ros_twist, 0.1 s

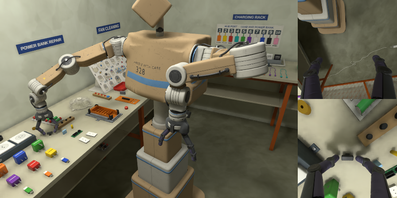R 438 -525 874, 0 0 -100, -86 52 0, 42, tips 0 -29 146, 0 29 147. L 314 277 1049, 1 0 -100, 0 100 0, 126, tips 0 75 146, 0 -74 147. Base. Camera 853 586 1587, -69 -56 -46, -61 79 -4

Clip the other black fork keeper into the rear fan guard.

right_twist: {linear: {x: 0.000, y: 0.000, z: 0.000}, angular: {x: 0.00, y: 0.00, z: 0.00}}
right_gripper: {position: 0.036}
right_thumb: {thumb_x: 0.000, thumb_y: 0.052, thumb_z: 0.000}
right_index: {index_x: 0.000, index_y: -0.058, index_z: 0.002}
left_twist: {linear: {x: 0.000, y: 0.000, z: 0.000}, angular: {x: 0.00, y: 0.00, z: 0.00}}
left_gripper: {position: 0.126}
left_thumb: {thumb_x: 0.000, thumb_y: 0.000, thumb_z: 0.000}
left_index: {index_x: 0.000, index_y: 0.000, index_z: 0.000}
cmd_vel: {linear: {x: 0.000, y: 0.000}, angular: {z: 0.00}}
